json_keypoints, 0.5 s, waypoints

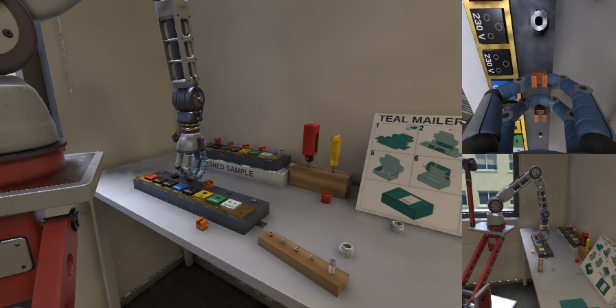R 483 -363 62, 1 -1 -100, 49 -87 1, 16, tips 19 -15 145, 18 17 145, -18 4 140, -18 -4 140. Camera -221 -188 324, 88 -39 -25, -41 -91 -1
{"arm": {"points": [482.1, -361.7, 182.3, 473.9, -347.1, 62.1, 491.6, -378.8, 62.5], "thumb": [18.7, -15.1, 144.8], "index": [18.4, 17.2, 145.5], "middle": [-18.4, 4.3, 140.2], "ring": [-18.4, -4.4, 140.4]}}

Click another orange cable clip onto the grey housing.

{"arm": {"points": [482.3, -361.9, 176.3, 477.7, -353.8, 56.1, 488.2, -372.6, 56.4], "thumb": [18.5, 24.9, 115.8], "index": [18.4, -38.7, 97.0], "middle": [-18.4, -35.4, 104.2], "ring": [-18.4, 35.8, 103.5]}}
